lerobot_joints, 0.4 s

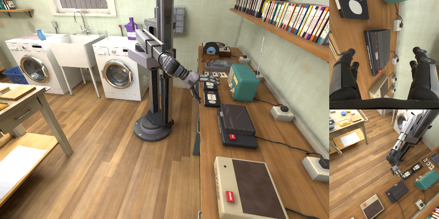R joints -73 102 134 54 -67 -74, 118 829 173, -59 59 -55, -38 39 84, 126, tips 18 -74 146, 18 74 147, -18 74 147, -18 -74 147. Torso joints 777. Camera 758 1310 610, -47 -65 -59, -81 58 0
{"j1.pos": -72.7, "j2.pos": 102.2, "j3.pos": 133.8, "j4.pos": 53.6, "j5.pos": -67.0, "j6.pos": -73.7, "grip.pos": 100, "thumb_x.pos": 18.4, "thumb_y.pos": -74.0, "thumb_z.pos": 146.4, "index_x.pos": 18.4, "index_y.pos": 73.7, "index_z.pos": 146.7, "middle_x.pos": -18.4, "middle_y.pos": 73.8, "middle_z.pos": 146.8, "ring_x.pos": -18.4, "ring_y.pos": -73.7, "ring_z.pos": 146.8, "t1.pos": 776.9}

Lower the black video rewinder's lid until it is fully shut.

{"j1.pos": -72.5, "j2.pos": 101.7, "j3.pos": 133.4, "j4.pos": 53.8, "j5.pos": -67.0, "j6.pos": -74.0, "grip.pos": 100, "thumb_x.pos": 18.4, "thumb_y.pos": -74.5, "thumb_z.pos": 146.5, "index_x.pos": 18.4, "index_y.pos": 73.3, "index_z.pos": 146.2, "middle_x.pos": -18.4, "middle_y.pos": 73.3, "middle_z.pos": 146.2, "ring_x.pos": -18.4, "ring_y.pos": -73.3, "ring_z.pos": 146.4, "t1.pos": 778.3}
